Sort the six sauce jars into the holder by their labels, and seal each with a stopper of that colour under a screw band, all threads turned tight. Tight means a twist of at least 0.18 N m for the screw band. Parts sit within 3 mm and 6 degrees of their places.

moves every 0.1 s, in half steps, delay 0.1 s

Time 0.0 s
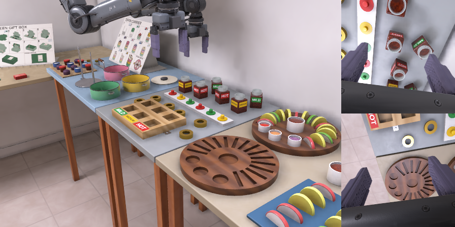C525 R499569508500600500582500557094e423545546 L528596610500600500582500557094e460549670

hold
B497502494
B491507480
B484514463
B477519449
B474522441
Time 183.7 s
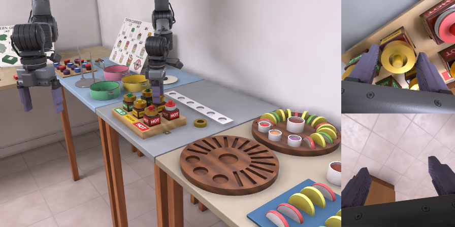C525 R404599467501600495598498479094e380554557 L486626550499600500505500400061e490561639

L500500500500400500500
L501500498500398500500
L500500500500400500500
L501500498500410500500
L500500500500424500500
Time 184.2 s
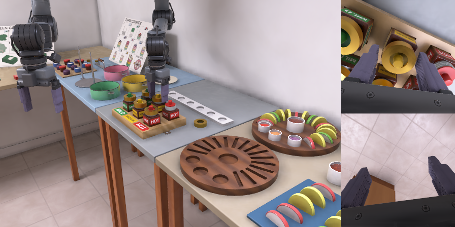C525 R404599467501600495598498479094e380554557 L486626550500600500585500447061e490561639

L500500500501456498500
hold
L500500500500500500500
L499500502500500500477
L500500500500500500500
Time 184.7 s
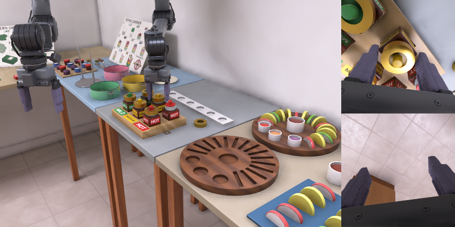C525 R404599467501600495598498479094e380554557 L486626550500600500596500473061e491561639

hold
hold
hold
hold
L500500500500506500490
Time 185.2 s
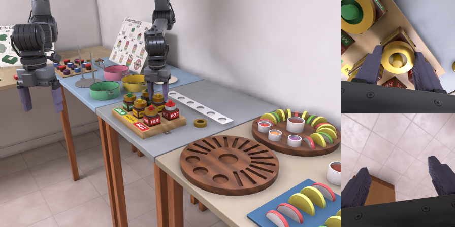C525 R404599467501600495598498479094e380554557 L486626549500600500596500473050e491561639

L500500500500536500500
L500500500500568500500
L500500500500590500500
L500500500500602500500
L500502500500606500500
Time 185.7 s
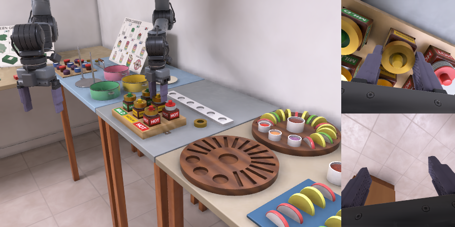C525 R404599467501600495598498479094e380554557 L486626549500600500559500419050e491561639

L500502500500606500500
L500502500500606500500
L500502500500608500500
L499502502500608500500e499500494
L499502502500608500500
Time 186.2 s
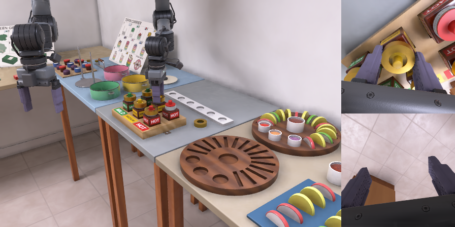C525 R404599467501600495598498479094e380554557 L486626549500600500460500408050e491561638

L499502502500608500500
L500502500502606501500
L500502500502606501500
L500502500500606500500
L500502500500602500500
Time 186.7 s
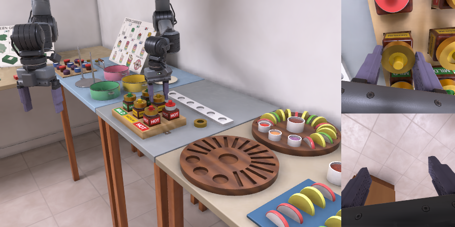C525 R404599467501600495598498479094e380554557 L486626549500600500401500487051e492561632

L500502500500592500500e510500483
L500500500500574500500
L499500502500556500500
L498500499500532500500
hold
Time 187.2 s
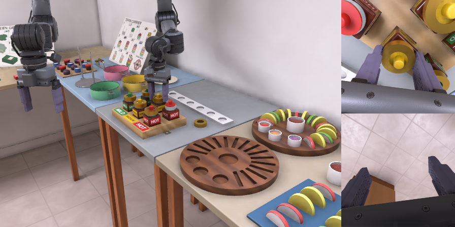C525 R404599467501600495598498479094e380554557 L486627550500600500411500546050e494561628

hold
L498500499500502500516
hold
hold
hold
hold
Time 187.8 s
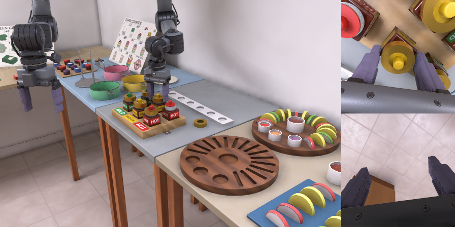C525 R404599467501600495598498479094e380554557 L486627549500600500412500547066e494561628

L502500501
L502498501500496500500
L500482500500476500500
L500466500500454500500
L505462496500440500500
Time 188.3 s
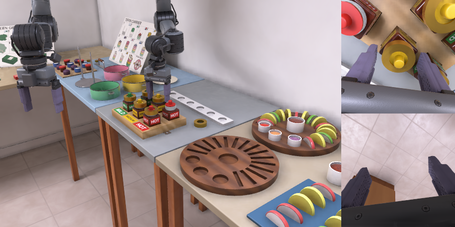C525 R404599467501600495598497479094e380554557 L486624549500600500406500535066e486561629

L520464490500432500500
L541474478500418500500
L557488470501406498500
L566496467501400498500
L567498465498398499500
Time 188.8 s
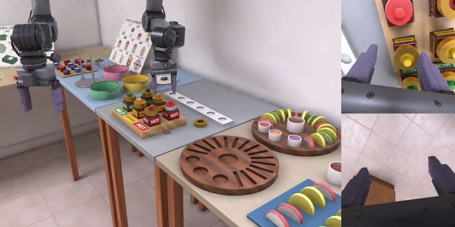C525 R404599467501600495598497479094e380554557 L496617544500600501409500459066e482561626

L567502465500398497500
L567504465501398498500
L566508464500398500500
L563512464498400499500
L561524467500400497500
